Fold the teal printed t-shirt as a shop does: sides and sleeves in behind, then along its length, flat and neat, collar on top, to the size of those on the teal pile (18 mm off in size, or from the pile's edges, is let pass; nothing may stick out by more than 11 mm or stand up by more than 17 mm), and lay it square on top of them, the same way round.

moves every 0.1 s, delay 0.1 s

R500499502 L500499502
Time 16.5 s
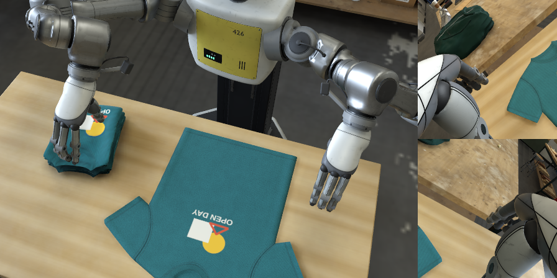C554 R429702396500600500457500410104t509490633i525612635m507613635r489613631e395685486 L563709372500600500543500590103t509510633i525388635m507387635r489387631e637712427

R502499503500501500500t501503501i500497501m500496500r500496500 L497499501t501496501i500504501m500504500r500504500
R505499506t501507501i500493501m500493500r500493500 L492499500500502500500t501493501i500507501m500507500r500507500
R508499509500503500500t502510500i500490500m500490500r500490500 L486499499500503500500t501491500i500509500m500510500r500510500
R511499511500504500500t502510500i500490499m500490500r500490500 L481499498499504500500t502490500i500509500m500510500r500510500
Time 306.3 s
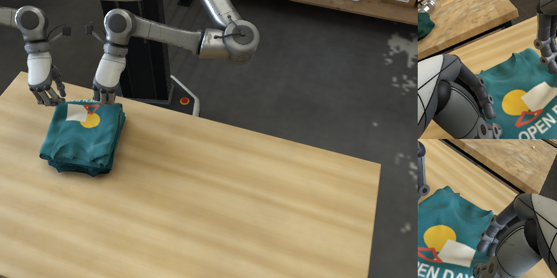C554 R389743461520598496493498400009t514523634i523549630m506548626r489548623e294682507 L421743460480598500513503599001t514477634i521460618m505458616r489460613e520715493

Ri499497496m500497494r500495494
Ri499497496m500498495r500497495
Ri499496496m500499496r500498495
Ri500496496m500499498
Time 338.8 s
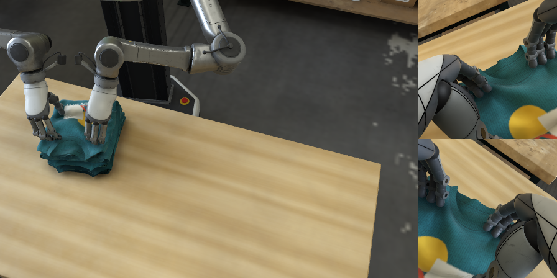C554 R388755448521597511492513401069t512508634i525594635m506593635r489594631e298702507 L416755446482597515512488598070t512492634i524406636m507406635r488406632e510725492

hold
hold
L500499501
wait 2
R501500502 L500500501
R501501502499499500500 L500501501
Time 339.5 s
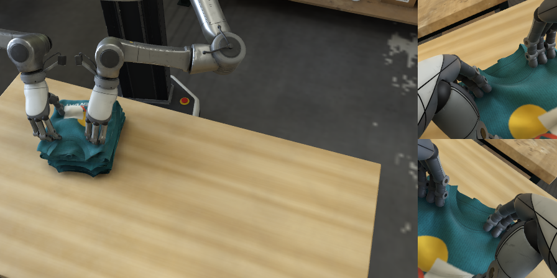C554 R388755448521597511492513401069t512508634i525594635m506593635r489594631e298702507 L416755446482597514512488599070t512492634i524406636m507406635r488406632e510725492

R501501501 L500501501
R500501500 L500501500
R501501500 L501501499
R502500499 L501500499
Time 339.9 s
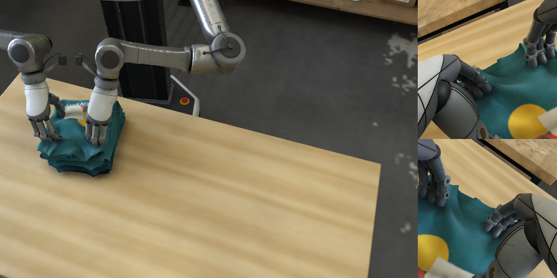C554 R388756448520597510493512401069t512508634i525594635m506593635r489594631e298703507 L416756445482597514512488598070t512492634i524406636m507406635r488406632e510725493

R502499498m500501500 L502499498
R501499498 L502499498
R501499498 L502499498
R502499498m500501501 L501499498
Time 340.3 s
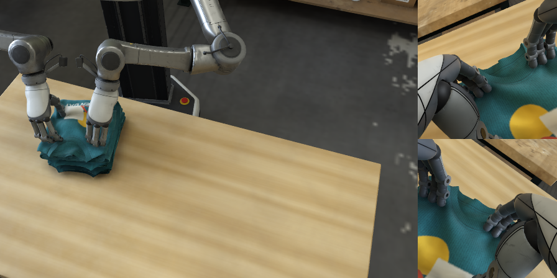C554 R388756447520597510493512401069t512508634i525594635m506593635r489594631e299703506 L417755444482597514512488598070t512492634i524406636m507406635r488406632e511725493

R502500498 L501499498
R501500499 L501499499
Lr501500499
Rm501502500
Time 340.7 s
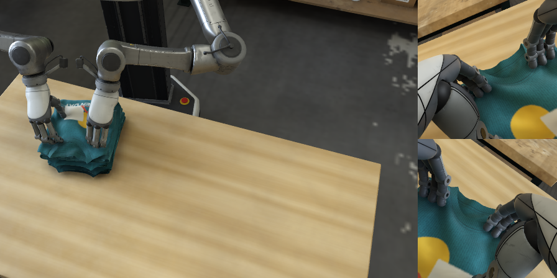C554 R389756446520597510493512401069t512508634i525594635m507594636r489594631e299703506 L417755443482597514512488599070t512492634i524406636m507406635r489406631e511725492

Lr500499500
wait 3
Rm500502500
R500499500 L501500500
R501499499e502498498
R501499499m499501500e502497498 L501499499
R501499498 L501499498
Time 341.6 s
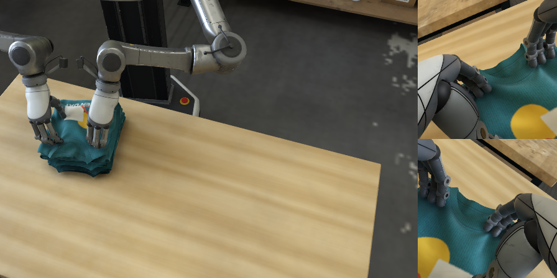C554 R389756445520597510493512401070t512508634i525594635m507594635r489594631e300702506 L417755443482597514512488599070t512492634i524406636m507406635r489406631e511725493

R501499497 L501499497m500500501
R501499497 L502500497
R501499497 L502499497
R501500497 L502499498
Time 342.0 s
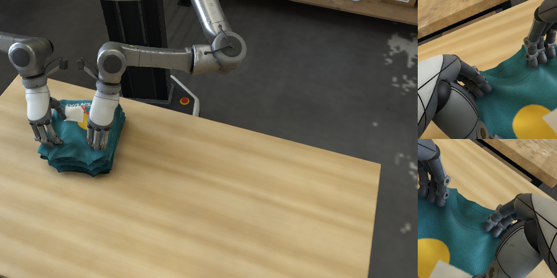C554 R389755444520597510493512401070t512508634i525594635m506594635r489594631e300702505 L418756441482597515512488598069t512492634i524406636m507407636r489406631e511724492

R501500497500499499500 L501499498
R501499498m501500500 L501500497
R501499498 L501500497
R501499498 L501499499r500501500
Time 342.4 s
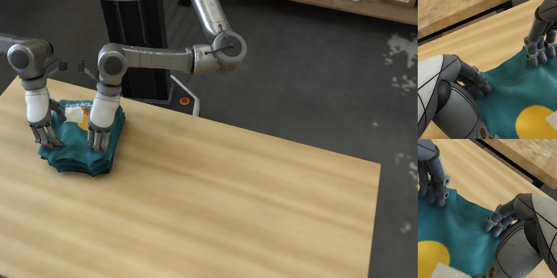C554 R390755442521597511494512401070t512508634i525594635m507594635r489594631e301702505 L418756440482597515512488598069t512492634i524406636m507407636r489406631e511724492

Rr499501501 L501499500m500500499
hold
Lm500499500r499500500
hold
Rm499500500 Lr500499500
Lr500499500
hold
R501500501 L500500501
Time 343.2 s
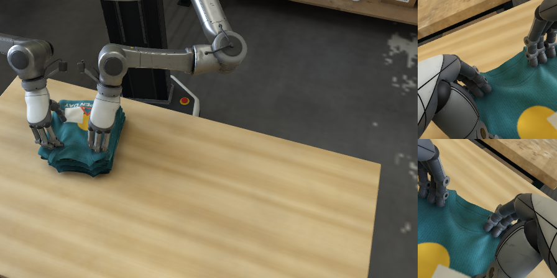C554 R390755442521597511494512401069t512508634i525594635m506594635r488594632e301702505 L419756440482597514512488599070t512492634i524406636m507406635r489406631e511724492

R501501501500501501500r501500500
R500501500 L500501500499501500500r500499500
Rr501500499 L501501499
R501500500 L501500499500500500500
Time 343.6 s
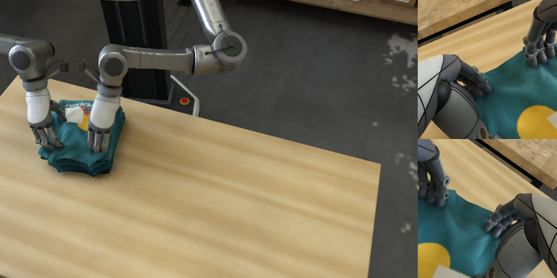C554 R390756442520597510493512401069t512508634i525594635m506593635r489594631e302702504 L419756439482597514513489598069t512492634i524406636m507406635r489406631e511724493

R501500499m501501500 L500500499
R501500499r499501500 L500500498
R501500499 L501499498
R501499499m500502500 L501499498
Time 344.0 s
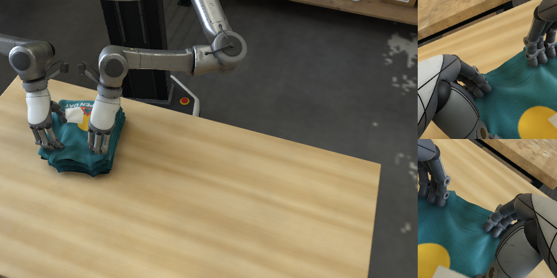C554 R390756441520597510493512401069t512508634i525594635m507593635r489594631e302702504 L419756438482597514513488598069t512492634i524406636m507407635r489406631e511724492

R501499499
Rm500502501r500502501 L501500499
R500500500m500502501
hold
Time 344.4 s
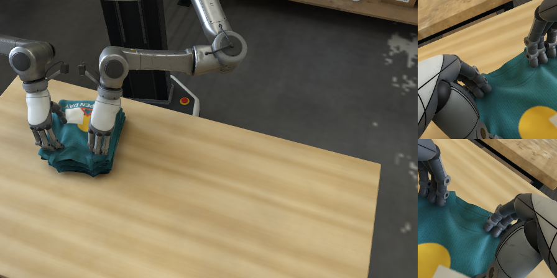C554 R390756441520597510493512401069t512508634i525594635m507594636r488594632e303702504 L419756438482597514513488598069t512492634i524406636m507407635r489406631e511724492

Rr500501500
hold
Lm499498500
R501498500 L500498501
R501496500 L500495500
R501492500 L500491500m500499500r500499501
R501488501 L500488501
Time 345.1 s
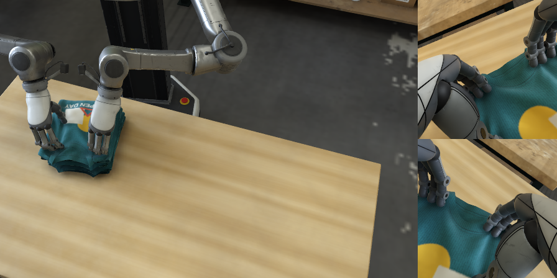C554 R391755440520597510493512401070t512508634i525594635m507594636r488595632e303701503 L419755437482597514513488599070t512492634i524406636m506405635r489405631e511723492

R501485503m500500499r500499500 L500485504m501501500r500501500
R500483507498500500500m500499499 L500482507499499500500
R499482511497500500500m500499500 L501482511497499500500
R499484514497500500500e493492503 L502484514497500500500
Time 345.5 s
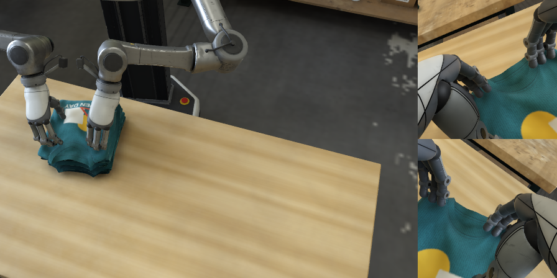C554 R391749442521597509493510401070t512508634i525594635m507594635r488594632e301698504 L419749439481597512512490599070t512492634i524406636m507406635r489406632e512721491

R500488517497500500500 L502487517497501501500e507496501
R500491519497500500500 L502490519497500501500
R500493520497500500500 L502493521497500500500
R500496521497500501500 L503496521497500500500
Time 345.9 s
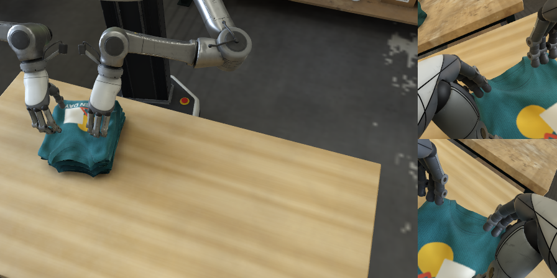C554 R391744449521598504492505400070t512508634i525594635m507594636r488594632e298697506 L420744446480598507512495599070t512492634i524406636m507406635r489406632e515720492

R500498522498500501500 L503498521497500500500
R500498522498500500500 L502498522498500500500
R501497521498500500500 L502498522498500500500
R501498522498500500500 L502498522498501500500
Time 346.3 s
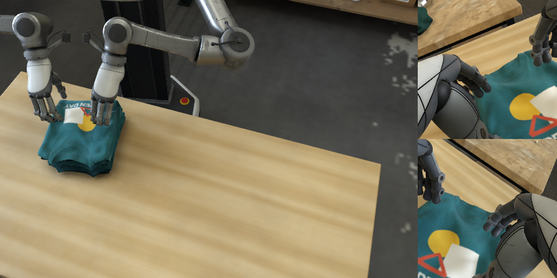C554 R390743458520598499492501400070t512508634i525594635m507594636r488594632e296699508 L421743455480598503512499599070t512492634i524406636m507406635r489406632e517723495

R501499522498500500500e497501503 L502499521498501500500
R501499522497499501500 L502499521498500500500
R501499520 L502499520498500500500
R501499517499500500500 L502499517498500500500
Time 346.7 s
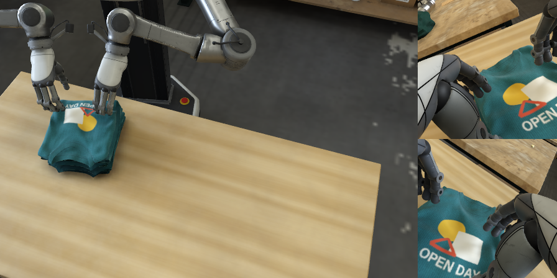C554 R391743467520598495493497400070t512508634i525594635m507594636r488594632e294700509 L422742463480598499512503599070t512492634i524406636m507406635r489406632e518725497

R500499513499500500500 L501499513
R500500510 L500499510e501499500
R500500507 L500500507500500500500
R501500504500500500500
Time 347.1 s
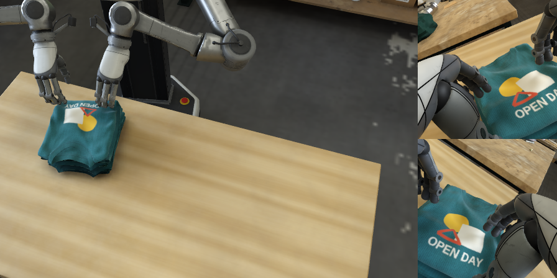C554 R391742471520598494493495400070t512508634i525594635m507594636r488594632e294701510 L422742468480598498512505599070t512492634i524406636m507406635r489406632e519726497

hold
hold
hold
B496500500
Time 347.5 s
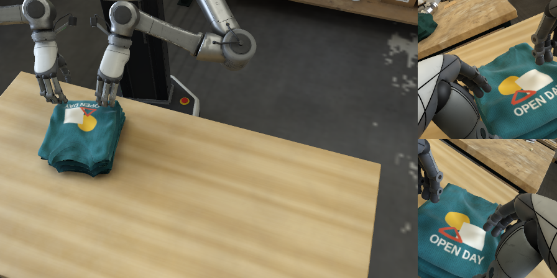C554 R391743472520598494493495400070t512508634i525594635m507594636r488594632e294702510 L422742469480598498512505599070t512492634i524406636m507406635r489406632e519726498

B484500500
B469500500
L501496506 B456500500
B449500501
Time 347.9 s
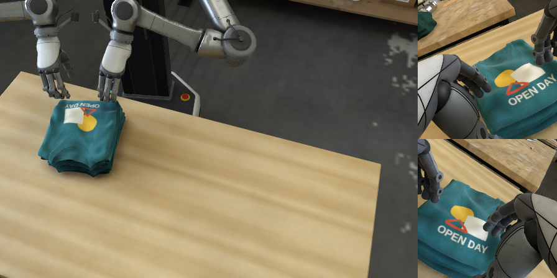C554 R392743483520598494493496400070t512508634i525594635m507594636r488594632e295701522 L423743480480598498512505599070t512492634i524406636m507406635r489406632e520726509

B447500501
B454500500
L500502497500500500500 B465500500
B481500500
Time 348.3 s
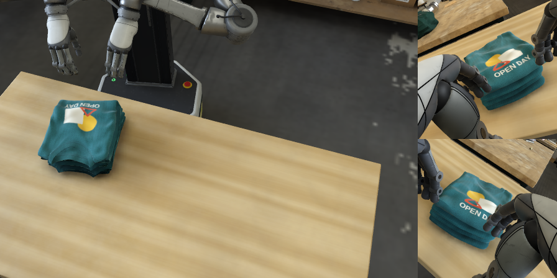C554 R394742504520598494493495400070t512508634i525594635m507594636r488594632e297702541 L425742501480598497512505599070t512492634i524406636m507406635r489406632e522726529

hold
hold
hold
hold
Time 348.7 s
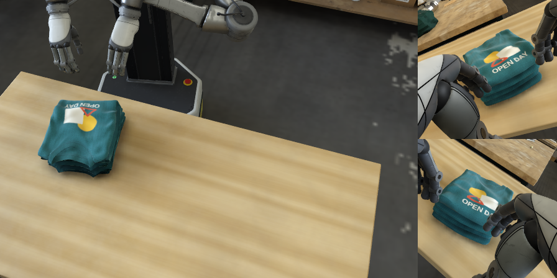C554 R394743504520598495493496400070t512508634i525594635m507594636r488594632e297702543 L426743501480598498512505599070t512492634i524406636m507406635r489406632e522726531

hold
R500499502 L500499502t501495501i501496499m500499500
Lt504476502i502480496m500488501r500494500
Lt509446496i503463488m499468500r498482498
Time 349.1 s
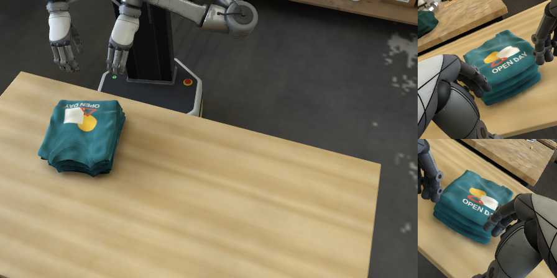C554 R394743505520598494493495400070t512508634i525594635m507594636r488594632e297702543 L426743501480598497512505599067t513484635i525399634m507402636r489405632e522726531

Lt514424478i503455478m498448488r496458490
Lt515429465i502463476m498446475r494453481
Lt509459473m499465477r495467482
Lt504485487i501490491m500486488
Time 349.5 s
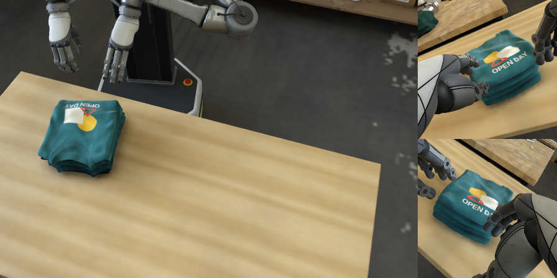C554 R394743505520598494493495400070t512508634i525594635m507594636r488594632e297702543 L426743501480598497512505599041t529401607i529349609m505339615r483354615e522726531

Lt501494494i500496496m500495495r498491492
Lt501496496r499493493
Rt501504501i500505500m500501500 Li500498498
Rt504523502i501520496m500514501r500506500 Li500498497
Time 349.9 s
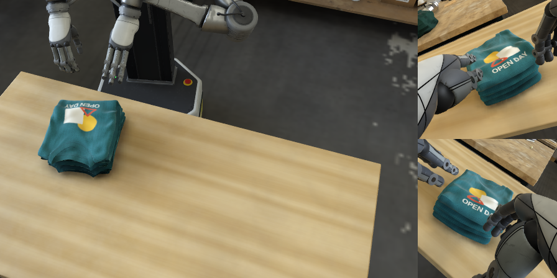C554 R394743504520598494493495400069t512509634i525595635m507594636r488594632e297702543 L426743501480598497512505599039t530396601i529345606m505335610r481344606e522726531

Rt509553496i502537488m499533500r498518498 Li500498497
Rt514574480i503545477m499551488r496542490 Li500501500
Rt515572465i502537476m498553475r494547481 Li500501501
Rm499534477r495533482
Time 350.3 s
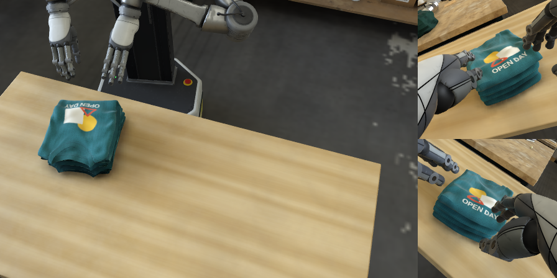C554 R394743504520598494493495400047t525584619i528645614m506650625r484637622e297702543 L426743501480598497512505599039t530395601i529345604m505335610r481344605e522726531

Rt505519484i501510491
Rt501506494m500505495r498510490
Rr499507493
R499503495499499502500 L500503495498502499500
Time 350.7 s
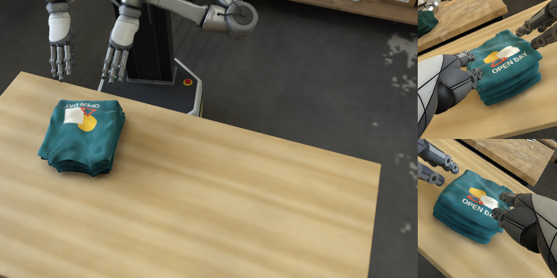C554 R394743504520598494493495400040t530604602i529655605m505666610r481656606e297702543 L426743501480598497512505599039t530395601i529345604m505335610r481344605e522726531

R498510487497496505500m500501498 L500510487496504496500
R498515481496494506500 L501515481495505495500
R497517480495494506500 L500517479495506495500
R497518480495494506500m500502498 L500519479494506495500
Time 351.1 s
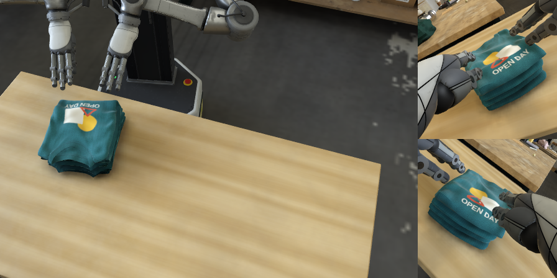C554 R393749497512599490501490400039t530605601i529655605m505664612r481657605e298703542 L426749494486599493520510598039t530395601i529345604m505334610r481344605e523726531

R497520480495494506500 L500520480494506495500
R497522480495495506500e505506498 L501522480494506495500
R497524481495495507500m500502497 L501523480494506495500
R498523486496496505500 L501523486495504496500e500505503
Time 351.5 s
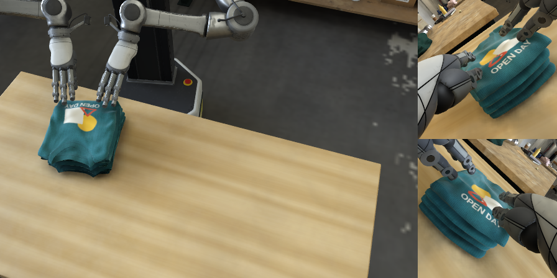C554 R391758487503599484510484402040t530605601i529655605m505666610r481657605e300706542 L426758484493599486530516594039t530395601i529345604m505334610r481344605e524727532

R499523494 L500524494e500508505
R499521500m500502498 L500521500
R500517501m500502498 L500517502
R500512502m500502497 L500512502
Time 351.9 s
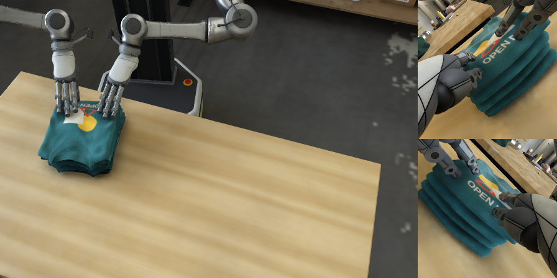C554 R391767485502599483512483402040t531605601i529655605m505667609r481657605e301712543 L426767482495599484531517593039t530395601i529345604m505334610r481344605e523731535

L500505501
R500495501 L500495500
R500486501i500500499 L500485501
R500481501t500499501 L500480501t500501501
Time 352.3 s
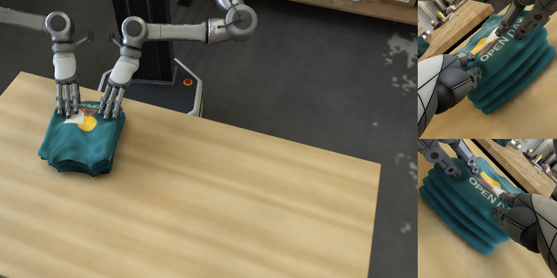C554 R391766486502598483512482402038t531605601i529655605m505665612r481657605e301711543 L426766482495598484531517593039t531395600i529345604m505334610r481344605e523731534

R500479501i500500499m500502498e499485495 L500480501
R499485506498499500500i500499500 L501486506498500501500
R498495514494499500500i500499500m500502497 L503495514494500502500
R496504520491500499500i500503496m500502498 L504504519492500503500e509513515
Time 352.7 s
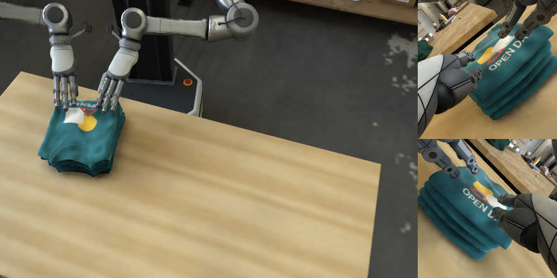C554 R390761488503598479513479403037t530604601i529650611m505666610r481657605e299709544 L427761485493598480531521593039t530395601i529345604m505334610r481344605e525730535

R496511522491500499500m500500499 L504510521491500503500
R497517516493500499500m500499501 L503517516493500502500
R499522507e500517509 L501522508
R500523502e502511504 L500523502
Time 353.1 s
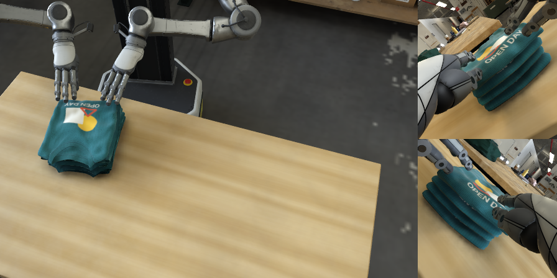C554 R389767494504595469512469406038t530604601i528652609m505666610r481657605e297718549 L428767491490595470530531590039t530396601i529345604m505334610r481344605e528737542

R500519501 L500519500
R500512501 L500512501
hold
R500495502i500503495 L500494501
